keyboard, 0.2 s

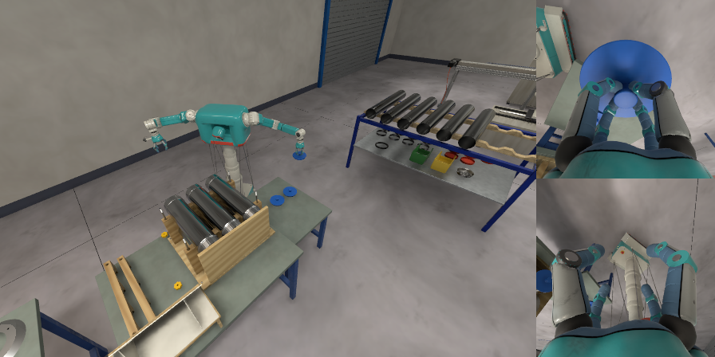R -912 938 1564, 5 100 2, 37 -4 93, 76, tips 0 -44 123, 44 0 123, 0 44 123, -44 0 123. L 247 1194 1795, 1 100 -1, 80 0 60, 19, tips 0 15 123, 15 0 122, 0 -18 123, -18 0 123. Base. Camera 1464, -3 64 77, 100 4 0

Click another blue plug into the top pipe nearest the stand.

R> r1 w2 L> a1 e1 x15 middle 0 1 0 B -12 0 -3.7
